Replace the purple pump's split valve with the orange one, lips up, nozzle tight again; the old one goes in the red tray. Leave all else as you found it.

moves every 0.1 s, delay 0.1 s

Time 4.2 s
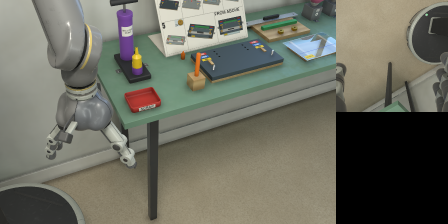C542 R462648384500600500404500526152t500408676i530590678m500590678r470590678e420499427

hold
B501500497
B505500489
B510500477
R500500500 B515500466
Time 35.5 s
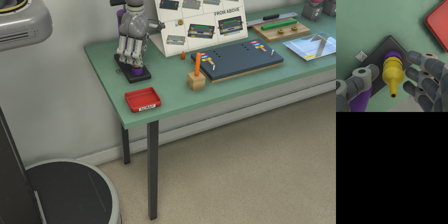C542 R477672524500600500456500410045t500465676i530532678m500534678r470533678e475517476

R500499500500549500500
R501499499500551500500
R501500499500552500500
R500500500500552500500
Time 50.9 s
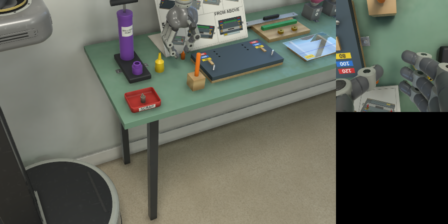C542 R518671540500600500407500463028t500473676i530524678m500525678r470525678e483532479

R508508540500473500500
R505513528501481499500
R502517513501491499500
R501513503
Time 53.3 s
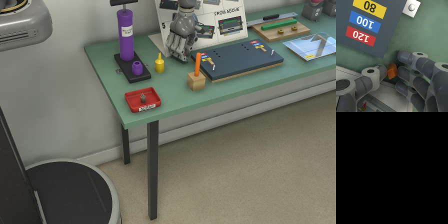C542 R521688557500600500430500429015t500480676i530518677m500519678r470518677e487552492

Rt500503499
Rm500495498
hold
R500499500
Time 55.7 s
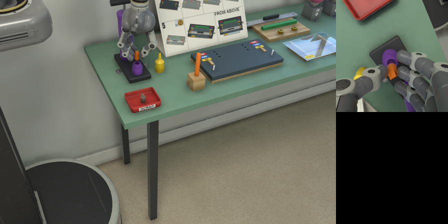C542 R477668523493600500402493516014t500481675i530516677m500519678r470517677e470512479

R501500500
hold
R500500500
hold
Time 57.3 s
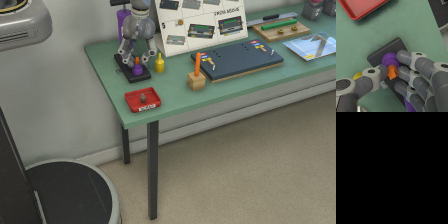C542 R477675523492600500402492516014t500481675i530516677m500519678r470517677e473516481

hold
Rt500502500
R500499500t500501500m500499500
Rt500499500i500501500m500501500r500501500
Rt500498500i500503500m500502500r500503500
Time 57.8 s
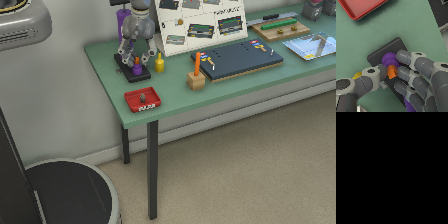C542 R477675523492600500402492516015t500481676i530516677m500519678r470517677e473516482

Rt500496500i500504500m500503500r500504500
Rt500495500i500505500m500504500r500505500
Rt500495500i500505501m500504500r500505501
Rt500496500i500504501
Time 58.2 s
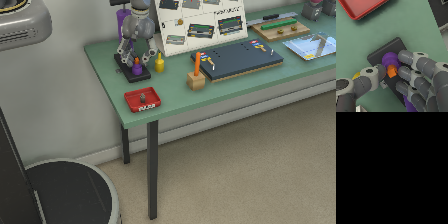C542 R477675523492600500402492516021t500477676i530520677m500522679r470520677e473516482

Ri500503501
R500498500i500502500r500502500
R500494500r500501500
R501487499500502500500
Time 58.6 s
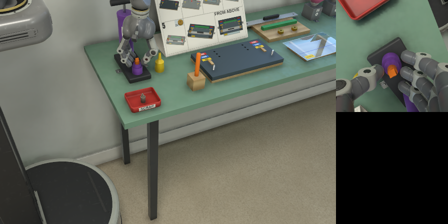C542 R477675523492600500402492516027t500474676i530523678m500524678r470523678e473516481

R504478498500505500500
R511474497500510499500t500494500i500506500m500505500r500506500
R520482495500520499500t500491500i500509500m500509500r500509500
R527492497500529498500
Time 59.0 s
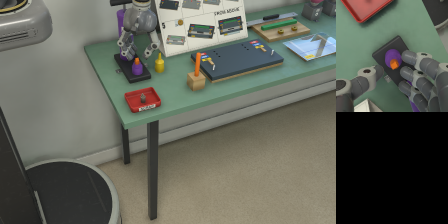C542 R479666522493600501403493525029t500473676i530525678m500525679r470525678e469510477

R527498505499534498500r500505500
R522499515499536498500
R518500521499536498500
R516500524498534498500t500499500
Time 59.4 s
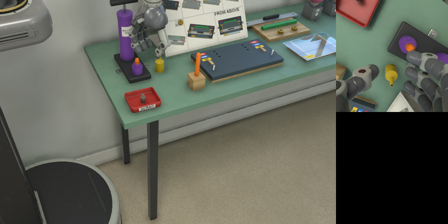C542 R489664523496600502422496563044t500465676i530533678m500533679r470533678e468509479

R514502523498531498500
R511505519498526498500
R507509511499516499500
R503511504500506500500
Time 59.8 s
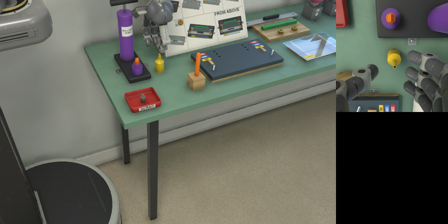C542 R497665534500600500466500594046t500464676i530533678m500533679r470533678e467512491

R501507500
R500502500500500499500
hold
hold
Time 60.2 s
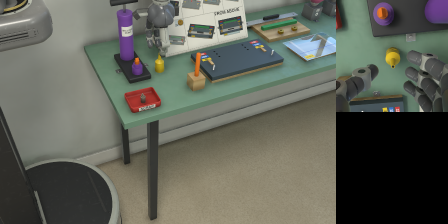C542 R498668535500600500472500596046t500464676i530533678m500533679r470533678e468514493

R500509500
R500520500
R500531501
R500537500t500501500m500499500r500499500
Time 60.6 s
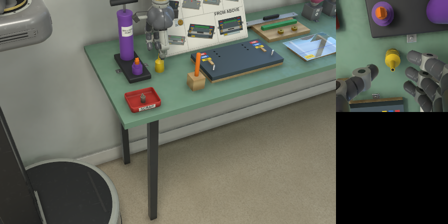C542 R498672535500600500472500596046t500464676i530533678m500533679r470533678e470517495

R500531500501500500500i500499500
R500520500
R499509500t500501500r500499500
hold
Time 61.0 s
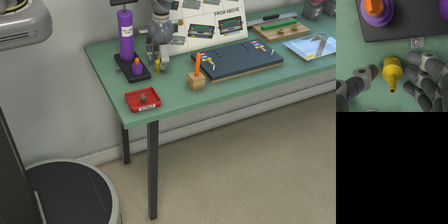C542 R498685535500600500472500596044t500465676i530533678m500533679r470533678e474527500

hold
Rt500504500i500496500m500495500r500496500
Rt500510500i500490500m500494500r500495500
Rt500505500i500494500m500494500r500495500
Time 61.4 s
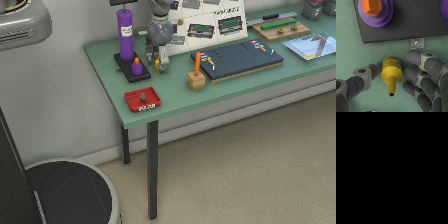C542 R497686535500600500472500596042t500466676i530532678m500532679r470532678e474527500

Rt500505500i500495500m500494500r500495500
Rt500504500i500497500m500495500r500495500
Rt500501500i500499500m500499499r500499500
Rt500504499i500499500m500498499r500500499
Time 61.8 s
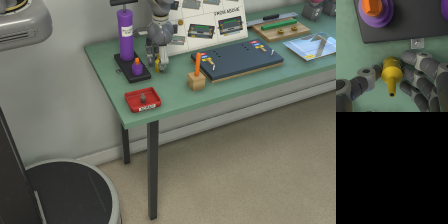C542 R497686535500600500472500596030t500472676i530524678m500525679r470525678e474527500

Rt500507498i500498499m500496498r500499499
hold
Ri500497499m500494498r500497499
Rr500498500
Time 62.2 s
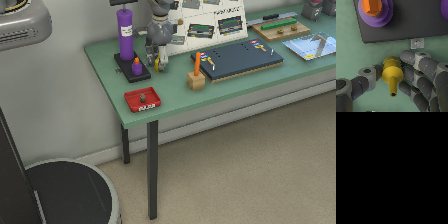C542 R497686535500600500472500596028t500475676i530522677m500527678r470524677e474527500

Rm500492498r500498500
hold
R500499500t500505498
R500493500
R500483499
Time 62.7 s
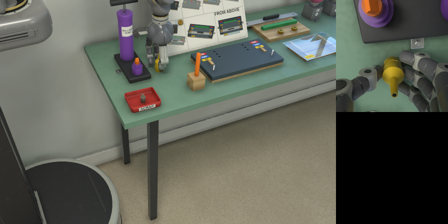C542 R497686535500600500472500596028t500475676i530521677m500526678r470522677e474527500

R500468499500498500500
R498457499500494500500
R495456497500483500500
R491462495499471501500
